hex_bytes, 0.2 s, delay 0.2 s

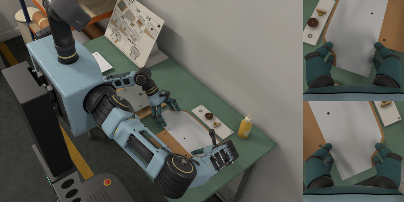R 227 1086 721, -12 85 51, 97 0 23, 99, tips 19 -57 131, 19 58 131, -19 59 131, -19 -59 131. L 73 1086 926, 52 77 -38, -59 0 -81, 95, tips 19 55 131, 19 -56 131, -19 -57 131, -19 57 131. Base. Camera 2004, 0 73 69, 100 0 0

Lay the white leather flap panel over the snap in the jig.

9E67369338008008001CD80080080080080080080080080080080980D65772A69280080080025C800800800800800800800800800800800800800800800
